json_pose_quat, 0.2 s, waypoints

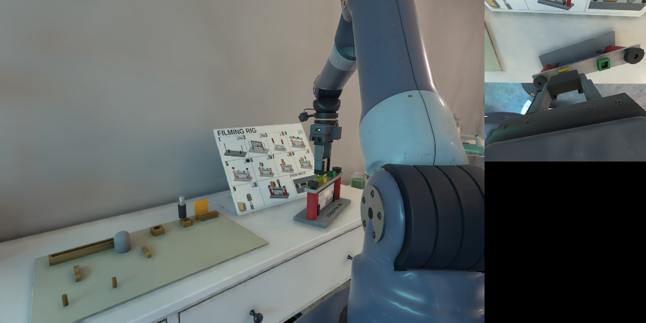R 450 -332 1083, 1 1 -100, 28 -96 -1, 55. Base. Camera -45 331 1263, 79 -58 -21, -59 -80 -1
{"arm": {"position": [0.450, -0.332, 1.083], "rotation": [0.006, -0.990, -0.142, -0.006], "gripper": 0.055}, "base": [0.000, 0.000, 0.000]}

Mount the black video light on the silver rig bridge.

{"arm": {"position": [0.449, -0.332, 1.078], "gripper": 0.046}}
